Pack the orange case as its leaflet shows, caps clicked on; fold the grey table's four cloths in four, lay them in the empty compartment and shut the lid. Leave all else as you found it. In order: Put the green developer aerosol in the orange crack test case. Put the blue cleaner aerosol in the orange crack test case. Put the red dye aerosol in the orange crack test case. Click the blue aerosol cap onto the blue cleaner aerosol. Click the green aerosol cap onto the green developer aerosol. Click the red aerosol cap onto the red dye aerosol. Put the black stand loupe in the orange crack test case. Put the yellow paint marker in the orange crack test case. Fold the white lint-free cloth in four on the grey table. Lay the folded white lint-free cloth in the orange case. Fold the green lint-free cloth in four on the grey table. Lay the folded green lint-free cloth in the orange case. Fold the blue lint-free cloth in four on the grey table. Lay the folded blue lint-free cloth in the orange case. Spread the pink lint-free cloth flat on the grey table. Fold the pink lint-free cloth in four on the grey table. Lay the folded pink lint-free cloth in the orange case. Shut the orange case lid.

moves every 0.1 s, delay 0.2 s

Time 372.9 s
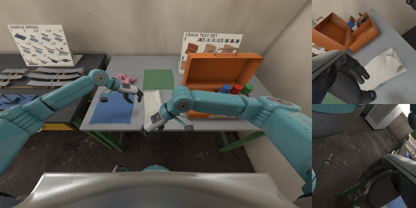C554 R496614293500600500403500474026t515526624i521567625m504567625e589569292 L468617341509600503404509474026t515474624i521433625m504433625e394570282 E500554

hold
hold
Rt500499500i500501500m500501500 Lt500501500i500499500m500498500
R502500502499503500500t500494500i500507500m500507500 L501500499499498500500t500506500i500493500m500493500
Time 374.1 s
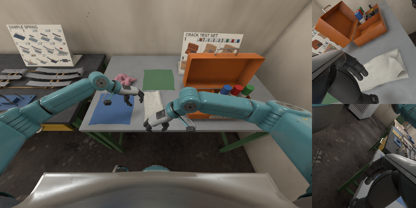C554 R500615297498600495400498500045t515517624i521576625m504577625e595570288 L470617337509600498411507456045t515483624i521424625m504423625e392570279 E500554

R511502511496517501500 L504501493496487499500
R510502510496516500500 L504501494496487500500
R509502510497516500500 L504502493496488500500
R508502511497517501500 L504501493496488500500
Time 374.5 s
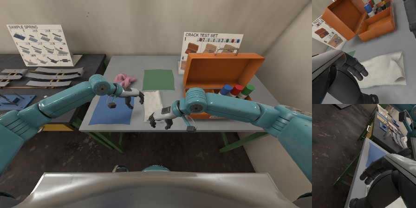C554 R504616302495599490403498524045t515517624i521576625m504577625e600571284 L471618334511599494420505440045t515483624i521424625m504423625e391571277 E500554

R507503511497517501500 L505501493496488499500
R506503511497517501500 L505502494497488499500
R505504510497516501500 L506503494497487498500
R504504510497516501500 L506503493497487497500
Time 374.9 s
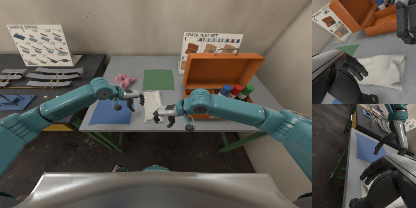C554 R508617306492599487412499547045t515517624i521576625m504577625e603573280 L473618331513599490432501426045t515483624i521424625m504423625e391573276 E500554

R503504509497517502500 L506503493498488497500
R501503509497517503500 L506503492498488497500
R500504509497516503500 L507503493498487498500
R499505510497516502500 L508503493498487497500
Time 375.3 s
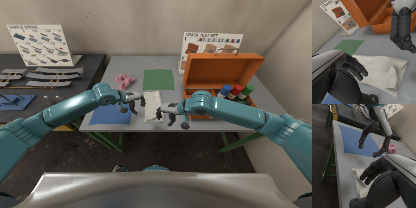C554 R509619310486598485426500567045t515517624i521576625m504577625e603576278 L476620328519598489447500415045t515483624i521424625m504423625e392577274 E500554

R499505510498517502500 L508504493498488497500
R498505509498517502500e494508497 L507504493497488497500
R498504509497516503500 L508504493497488497500
R498504510497516503500 L508504493498487497500
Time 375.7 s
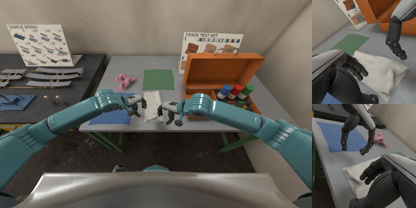C554 R509620314479596485444501583045t515517624i521576625m504577625e601580275 L479621325525596490464499407045t515483624i521424625m504423625e395582271 E500554

R498505509497516502500 L508504493498487498500e509511496
R498505508498516502500 L508503494498488498500
R498504508498514502500 L507504494498490498500
R499503507498511502500 L506503495499492498500
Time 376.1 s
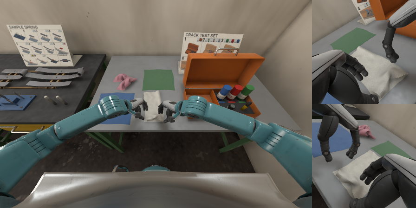C554 R508622318471595486466503594045t515517624i521576625m504577625e598584274 L483623322531595491482497402045t515483624i521424625m504423625e399587269 E500554

R499502505499508501500 L504502496499494498500
R499502502500505501500
R500501501500502500500 L500500500500499500500
L500500500
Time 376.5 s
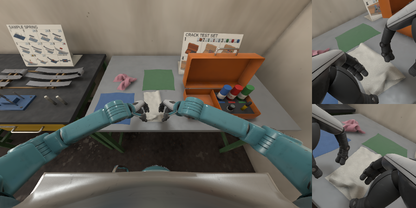C554 R507624321467594489482505598045t515517624i521576625m504577625e595587273 L485624320534594493494495400045t515483624i521424625m504423625e402590267 E500554

hold
hold
R500503500 L500503500
R500507500 L500507501
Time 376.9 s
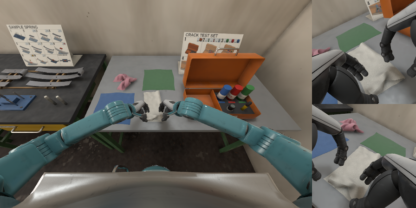C554 R507624322466594489484505599045t515517624i521576625m504577625e594587273 L485624320535594494495495400045t515483624i521424625m504423625e402591267 E500554

R500512500 L501512501
R500514501500501500500 L501514501
R500516500 L502516501500501500500
R500517500 L502517501
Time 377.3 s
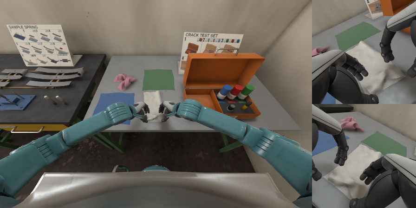C554 R507627322467594489484505599045t515517624i521576625m504577625e594588272 L486627321535594494495495400045t515483624i521424625m504423625e402591266 E500554

R500517501 L501517501500501500500
R500515500500501500500 L501515501
R500511500 L501511501
R500506500 L500507500
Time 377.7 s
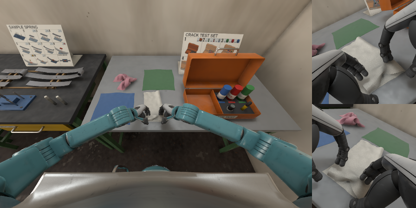C554 R507634322467594490485506599045t515517624i521576625m504577625e593590270 L486634321534594493494495400045t515483624i521424625m504423625e403593264 E500554

R501504500 L500504500
R501504500 L500504500
R500504500 L500503500
L500502500
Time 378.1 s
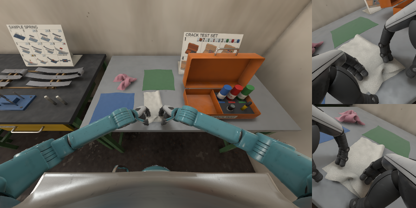C554 R507637322466594490485505599045t515517624i521576625m504577625e593591269 L487637321534594493494495400045t515483624i521424625m504423625e404594264 E500554

R500501500
Lm500500501
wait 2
R500501498 L500501497
R500501495 L500502495
R500501492 L500502492
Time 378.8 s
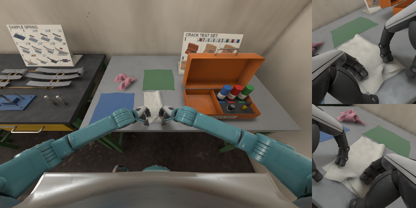C554 R507638322466594490486505599044t515517624i521576625m504577625e592592269 L487638321534594493494495400045t515483624i521424625m504423625e404594263 E500554

R500501490e504500497 L500501490
R501501488e505500497 L500501488e496500497
R501501488 L500501487
R500501487m499500501 L501501487
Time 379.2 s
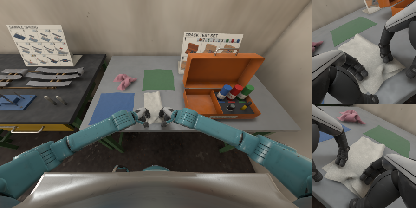C554 R507638319466594490486505599045t515517624i521576625m504577625e593592268 L487637319534594494494495400045t515483624i521424625m504423625e404595262 E500554

R500501487 L501501487
R500501487 L500502487
R501501487 L500502487
R500501487 L500501487
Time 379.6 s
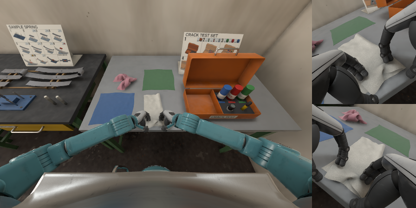C554 R507637314466594490486505599045t515517624i521576625m504577625e595593265 L487637313534594494494495400045t515483624i521424625m504423625e402595260 E500554

R500501488 L501501487
R500501487 L501502487
R501501487 L500502487
R500501488 L500501487
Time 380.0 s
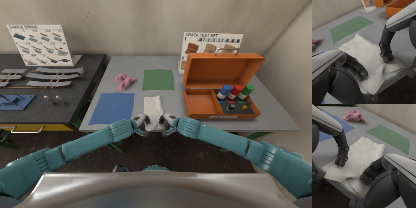C554 R507637309466594490486505599045t515517624i521576625m504577626e596593262 L487637308534594494494495400045t515483624i521424625m504423625e401596256 E500554

R500502490m501500500 L501501488
R500502491 L501502491
R500501493 L500502493
R500501496
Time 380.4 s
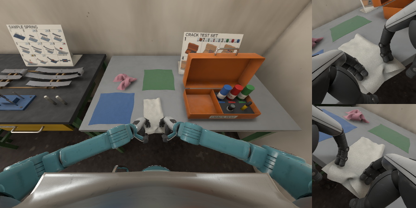C554 R508637304466594490486505599045t515517624i521576625m504577626e597594259 L487637303534594494494495400045t515483624i521424625m504423625e401597253 E500554

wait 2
Rm499500500
hold
R500501500501500500500t500498500i500503500m499503500 L500501499500500500500t500502500i500497500m500497500
R500501498503500500500m499504500 L500501498503501500500
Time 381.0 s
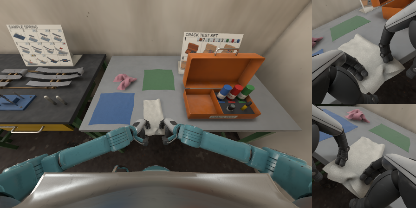C554 R508637302466594490486505599045t515517624i521576625m504577625e597595258 L487637301534594494494496400045t515483624i521424625m504423625e400597252 E500554

R500500497506501500500t500498500 L501501497507501500500t500502500m500497500
R500499496509501501500m500503500 L501500496510501500500
R500500496512501501500 L501500496512501500500e498501488
R500502496513501500500m501499500 L501502497513501501500e498501487
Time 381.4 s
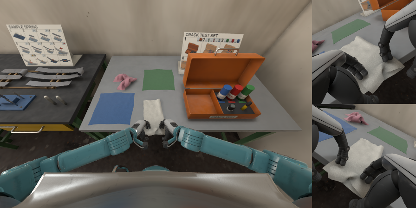C554 R508637301466594496486499599050t515515624i521579625m503580625e597595256 L487638301534594500493502400049t515485624i521421625m504420625e400597250 E500554

R499503497514501500500e501504484 L500504497514500500500m500501500
R499504497515500501500 L500504497515500500500
R500505497515500501500 L500504498515500500500
R500505497515500500500 L501505498515500500500
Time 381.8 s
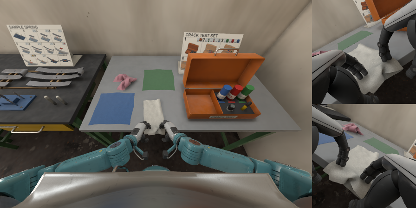C554 R508638301466593515487480597050t515515624i521579625m504580625e598597249 L487639300534592518492522403050t515485624i521421625m504420625e399598244 E500554

R500505498515500500500 L501505497515500500500
R500505498515500500500 L500505497514500500500e503503486
R500505498515500500500 L500505498514500501500e503503488
R500505498515500501500 L500505499515500501500e505503489
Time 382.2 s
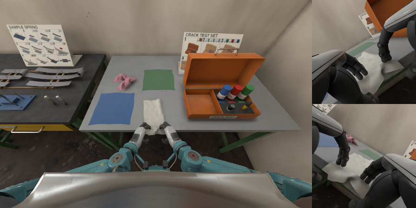C554 R508640300465587535487459590050t515515624i521579625m504579625e598599241 L487640300533587537492542410050t515485624i521421625m504421625e400600236 E500554

R500504499515500501500 L500505499515500500500
R500504500515500500500 L500504500515500500500
R500505500515500500500 L500504500515500500500
R500505500515500500500e493504501 L499505500515500500500
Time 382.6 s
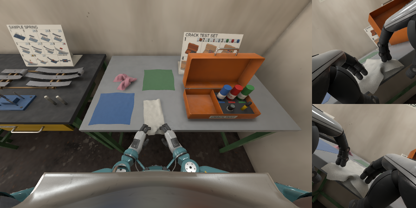C554 R508642301465577553488440579050t515515624i521579625m504579625e596601235 L487642300533577555491560421050t515485624i521421625m504421625e402601232 E500554

R500505500515500500500 L500505500514500500500
R500504501515500500500 L500505501514500500500
R500505501514500501500 L500504501514500501500
R500505501513500501500 L500504501514500501500
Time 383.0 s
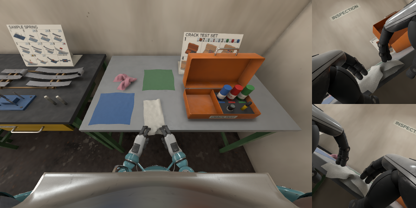C554 R508643301465564568488424564050t515515624i521579625m504579625e593603235 L487643300533564570491576435050t515485624i521421625m504421625e405603230 E500554

R500504501511500500500 L500504501511500500500
R500503500509500500500 L500503501508500500500
R500502501506500500500 L500502501506500500500
R500501501
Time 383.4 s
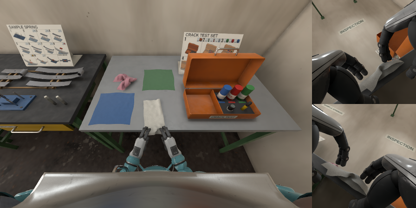C554 R508645302464550579488414550050t515515624i521579625m504579625e589604236 L487645301532550580491586450050t515485624i521421625m504421625e409605232 E500554

hold
hold
R500499500t500505500i500495500m500495500 L500499500t500495500i500505500m500505500
R500498500 L500498500
R500497500t500505500i500495500m500495500 L500497500t500495500i500505500m500505500
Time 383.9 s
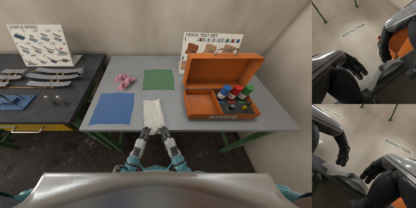C554 R508645302464547580488412546050t515515624i521579625m504579625e587605237 L487645301532547582491588453050t515485624i521421625m504421625e411605233 E500554

R500497500t500504500i500495500m500495500 L500497500t500496500i500505500m500505500
R500497500t500504500i500496500m500495500 L500498500t500496500i500505500m500505500
R500497500t500504500i500496500m500495500 L500498500i500505500m500505500
Rt500504500i500496500m500495500 L500497500t500496500i500505500m500505500
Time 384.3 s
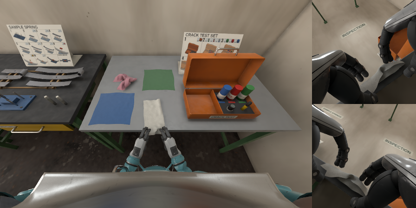C554 R508644302464547580488412547038t515520624i521573625m504573625e588605237 L487644301532547582490588453038t515480624i521427625m504427625e410605233 E500554

R500498501t500504500i500496500m500495500 L500497500t500496500i500505500m500505500
R500497501t500504500i500496500m500495500 L500497500t500496500i500505500m500505500
R500497501t500504500i500496500m500495500 Lt500496500i500505500m500505500
R500497500t500504500i500496500m500495500 L500498501t500496500i500505500m500505500
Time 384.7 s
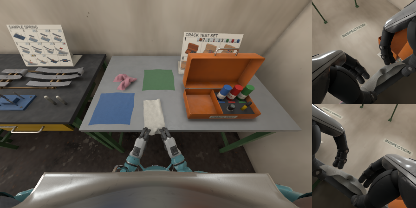C554 R507643302464547580488412547028t515524624i521568625m504567625e588605237 L487643301532547582491588453027t515476624i521433625m504433625e410605233 E500554

R500497500t500505500i500496500m500495500 L500497501t500496500i500505500m500505500
R500498500t500505500i500495500m500495500 L500497501t500495500i500505500m500505500
R500498500t499505500i500495500m500495500 L500497500t500495500i500505500m500505500
R500497500t499505500i500495500m500495500 L500497500t499495500i500505500m500505500
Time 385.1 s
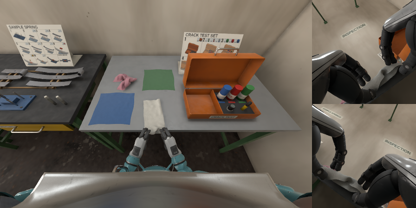C554 R507641302464547580488412547018t516529624i521563625m505561625e589604237 L487641302532547582490588453017t516471624i521439625m504440625e409605233 E500554

R500497500t500505500i500495500m500495500 Lt499495500i500506500m500505500
Rt500505500i500495500m500495500 L500499500t500495500i500506500m500505500
Rt500505500i500495500m500495500 L500499500t500495500i500506499m500505500
Rt500505500i500495500m500495500 Lt500495500i500506499m500506500
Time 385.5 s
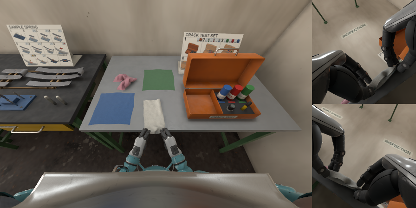C554 R508640302464547580488412547006t515535625i521557625m505555625e589604237 L487640302532547582491588453005t515466624i521445626m504446626e409604233 E500554

Rt500506500i500494500m500494500 Lt500494500
Rt500508499i500493499 Lt500493500i500504499m500504499
Rt500509498i499495498m500496498 Lt501491498i499505499m500504498
Rt501518494i499490496m500493496 Lt501484494i499511496m500507496
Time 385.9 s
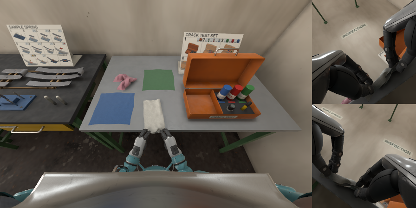C554 R508640302464547580488412547000t515537626i521553626m504551627e589604237 L487640302532547582491588453000t515463626i521449626m504450627e408604233 E500554

Rt502525490i498486494m501490494 Lt502477490i498515493m501509495
Rt502526490i498484494 Lt502476490i498516493
Rm501490495
hold
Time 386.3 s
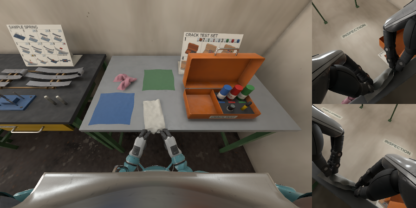C554 R507640302464547580488412547000t515539626i521551626m504551627e589604237 L487640302532547582490588453000t515461625i523450626m504454625e408604233 E500554

hold
Rt503525490
hold
hold
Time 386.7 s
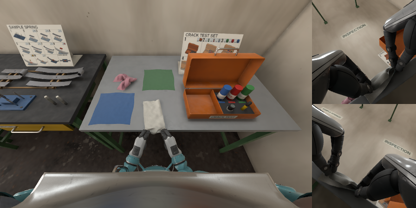C554 R508640302464547580488412547000t514539626i517551626m505550627e589604237 L487640302532547582491588453000t513461625i517449626m505455624e408604233 E500554

hold
L500501500t504482493i503513495m500501499
Lt503500498i503499499m499491500
L500501499t501519500i502477501m499473502
L500501498t499525500i500473500m500469502
R500499501 L500502498t500524500i500477499m500478500
R500498501 Lt500512499i500489499m500489499
